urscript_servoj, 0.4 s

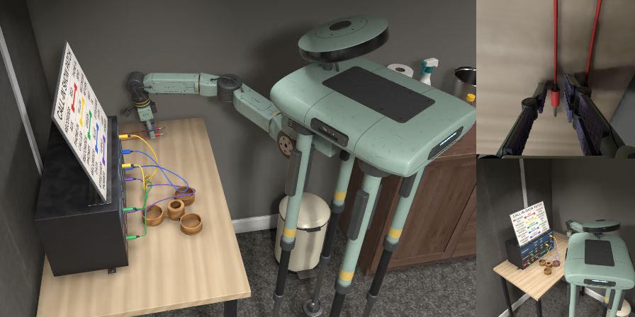R joints 6 96 -95 55 -85 98 -15, 835 206 21, -7 -14 -99, 89 -45 0, 26. Torso joints 611. Base. Camera -558 1023 1154, 57 -54 -62, -67 -74 3
servoj([0.1077, 1.6740, -1.6585, 0.9537, -1.4812, 1.7125, -0.2691])
rq_move(200)
set_torso([0.611])
set_base([0.000, 0.000, 0.0000])

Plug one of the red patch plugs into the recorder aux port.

servoj([0.1078, 1.6723, -1.6598, 0.9543, -1.4815, 1.7110, -0.2685])
rq_move(255)
set_base([0.000, 0.000, 0.0001])
